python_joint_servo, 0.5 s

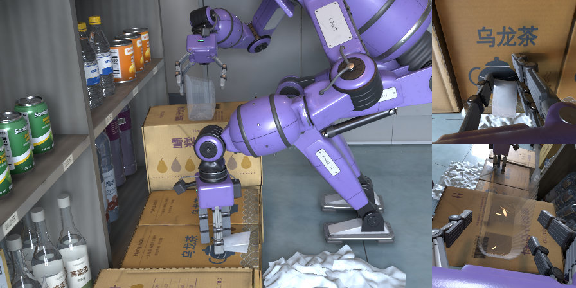R joints 63 49 -28 133 -110 72 -25, 472 56 481, -4 72 -70, 100 6 0, 112. L joints 10 53 15 101 -127 70 17, 381 503 226, 0 0 -100, 25 -97 1, 42. Torso joints 24. Camera 197 1631 916, 14 -92 -36, -99 -13 -6
right.servo_j([1.101, 0.862, -0.487, 2.319, -1.921, 1.250, -0.437])
right.gripper.move(0.112)
left.servo_j([0.170, 0.926, 0.270, 1.758, -2.217, 1.224, 0.291])
left.gripper.move(0.042)
torso.move(0.024)

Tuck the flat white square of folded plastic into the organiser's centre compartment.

right.servo_j([1.086, 1.018, -0.350, 2.388, -1.764, 1.310, -0.436])
left.servo_j([0.045, 0.943, 0.400, 1.860, -2.044, 1.173, 0.142])
